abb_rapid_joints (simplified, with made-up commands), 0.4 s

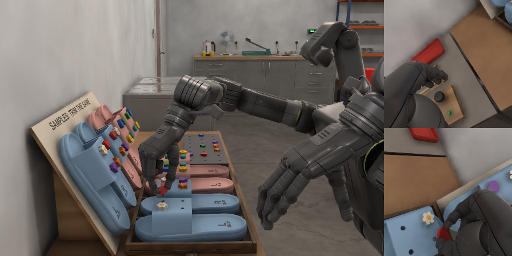R joints 123 6 -87 78 83 -68 38, 583 125 107, -1 0 -100, 78 63 0, 7, tips 15 31 124, 16 63 126, 7 44 67, -10 41 60, -21 40 55. L joints 138 96 -69 123 99 -102 27, 358 419 185, 0 0 -100, -100 0 0, 96, tips 15 12 123, 21 -106 124, 4 -106 125, -13 -107 122, -28 -104 102. Torso joints 106. Base. Camera 530 908 432, -2 -97 -24, -100 2 0
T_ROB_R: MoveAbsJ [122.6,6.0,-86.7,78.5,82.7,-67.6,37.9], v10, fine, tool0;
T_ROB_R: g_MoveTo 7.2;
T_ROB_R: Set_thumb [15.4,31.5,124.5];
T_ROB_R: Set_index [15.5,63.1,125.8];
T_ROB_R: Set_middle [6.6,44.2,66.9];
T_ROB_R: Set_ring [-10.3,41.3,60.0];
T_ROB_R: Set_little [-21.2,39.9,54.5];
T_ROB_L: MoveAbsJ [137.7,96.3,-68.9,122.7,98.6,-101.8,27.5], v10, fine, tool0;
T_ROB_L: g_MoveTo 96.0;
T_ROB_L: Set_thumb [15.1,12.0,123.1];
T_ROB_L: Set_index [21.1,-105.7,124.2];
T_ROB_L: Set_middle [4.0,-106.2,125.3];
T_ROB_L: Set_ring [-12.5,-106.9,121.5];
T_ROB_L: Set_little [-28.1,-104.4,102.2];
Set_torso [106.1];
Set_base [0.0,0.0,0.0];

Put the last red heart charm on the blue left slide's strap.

T_ROB_R: MoveAbsJ [121.4,6.3,-88.4,80.2,80.4,-66.4,41.1], v50, fine, tool0;
T_ROB_R: g_MoveTo 0.0;
T_ROB_R: Set_thumb [16.4,36.6,123.1];
T_ROB_R: Set_index [16.2,57.6,124.4];
T_ROB_R: Set_middle [6.5,44.2,67.1];
T_ROB_R: Set_ring [-10.4,41.4,59.4];
T_ROB_R: Set_little [-20.8,40.4,54.2];
T_ROB_L: MoveAbsJ [137.6,96.4,-69.0,122.8,98.6,-101.7,27.5], v10, fine, tool0;
Set_base [-0.1,0.0,0.0];
